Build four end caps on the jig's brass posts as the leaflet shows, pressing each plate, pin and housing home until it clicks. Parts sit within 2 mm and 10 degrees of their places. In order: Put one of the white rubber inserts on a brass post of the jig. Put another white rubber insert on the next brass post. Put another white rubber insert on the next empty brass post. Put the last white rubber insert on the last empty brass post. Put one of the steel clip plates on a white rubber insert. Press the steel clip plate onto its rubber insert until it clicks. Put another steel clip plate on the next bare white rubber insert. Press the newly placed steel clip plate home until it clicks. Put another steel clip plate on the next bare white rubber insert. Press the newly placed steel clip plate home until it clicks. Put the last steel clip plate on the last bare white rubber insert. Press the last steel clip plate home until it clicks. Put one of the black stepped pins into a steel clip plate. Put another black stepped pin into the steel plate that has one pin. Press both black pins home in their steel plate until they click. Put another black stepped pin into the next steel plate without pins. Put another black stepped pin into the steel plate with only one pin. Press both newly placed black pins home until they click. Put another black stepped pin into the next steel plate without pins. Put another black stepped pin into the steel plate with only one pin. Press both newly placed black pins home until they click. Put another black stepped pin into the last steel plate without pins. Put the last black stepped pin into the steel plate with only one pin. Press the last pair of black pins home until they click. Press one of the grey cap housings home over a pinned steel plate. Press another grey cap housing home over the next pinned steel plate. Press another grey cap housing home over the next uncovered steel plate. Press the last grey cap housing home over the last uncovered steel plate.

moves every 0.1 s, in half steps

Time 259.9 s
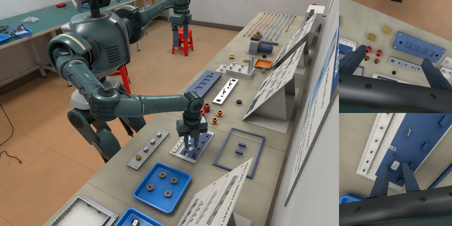C537 R516676424499600499596502528027e449602397 L508603523500600499538501592110e511568596

R501496498500430500500
R503494500500432500500
R501494498500432500500
R501496498500432500500
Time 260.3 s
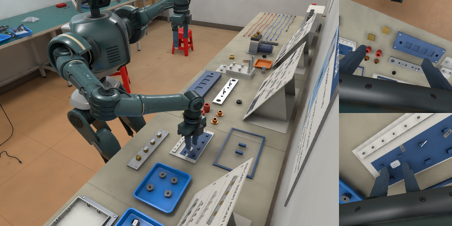C537 R516675424499600499569502572027e450602398 L508604523500600499538501592110e511568596

R501498498500438500500
R500502500500462500500
R500504500
R500504500
